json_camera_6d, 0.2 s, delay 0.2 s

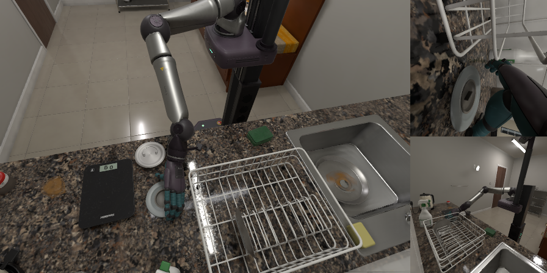R -140 203 644, -62 68 39, 47 72 -51, 96, tips 15 -34 109, 21 128 109, 4 129 110, -12 129 106, -31 124 85. Camera 679, 6 -58 -82
{"arm": {"position": [-0.140, 0.203, 0.644], "rotation": [0.628, 0.135, 0.767, 0.465, 0.725, -0.508], "gripper": 0.096, "thumb": [0.015, -0.034, 0.109], "index": [0.021, 0.128, 0.109], "middle": [0.004, 0.129, 0.110], "ring": [-0.012, 0.129, 0.106], "little": [-0.031, 0.124, 0.085]}}

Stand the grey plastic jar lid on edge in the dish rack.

{"arm": {"position": [-0.142, 0.214, 0.659], "rotation": [0.627, 0.136, 0.767, 0.465, 0.725, -0.508], "gripper": 0.096, "thumb": [0.015, -0.034, 0.109], "index": [0.021, 0.127, 0.110], "middle": [0.004, 0.127, 0.110], "ring": [-0.013, 0.128, 0.106], "little": [-0.030, 0.124, 0.085]}}
